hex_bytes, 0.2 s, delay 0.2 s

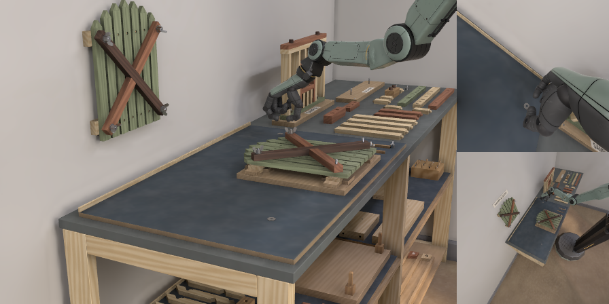R 170 523 2029, 0 100 -2, -89 1 46, 12, tips 22 34 129, 23 79 131, 8 52 90, -14 49 79. Base. Camera 580, -1 29 96, 100 2 0

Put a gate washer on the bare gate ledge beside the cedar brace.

7F280281380F7FF7FEE54800800800800800800800800800800800800800800800
